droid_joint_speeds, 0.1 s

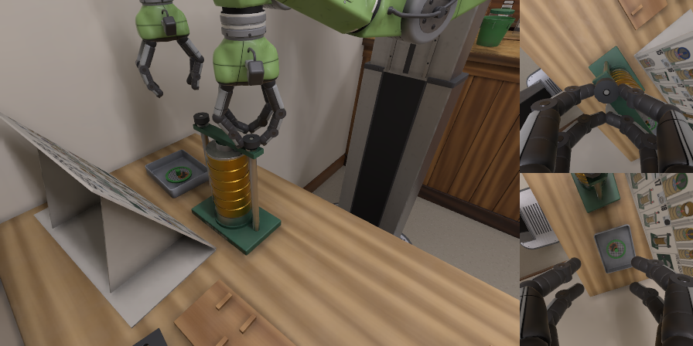R joints 1 11 59 44 117 151 130, 581 -211 261, 0 0 -100, 97 -24 0, 60, tips 18 -38 147, 18 38 147, -18 38 147, -18 -38 147. L joints -19 22 37 55 63 -151 -130, 576 31 237, 0 0 -100, 85 -52 0, 23, tips 20 19 147, 18 -20 147, -18 -6 142, -18 5 142. Torso joints 843. Camera 830 355 464, -51 -61 -60, -75 66 -3

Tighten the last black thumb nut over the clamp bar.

[0.00, 0.00, 0.00, 0.00, 0.00, 0.00, 0.00, 0.52, 0.000, 0.000, 0.000, 0.000, 0.000, 0.000, 0.000, 0.000, 0.000, 0.000, 0.000, 0.000, 0.00, -0.05, 0.24, -0.12, 0.16, -0.19, 0.16, 0.83, 0.005, 0.055, 0.015, 0.000, -0.076, 0.025, 0.000, -0.031, 0.011, 0.000, 0.031, 0.011, 0.001]
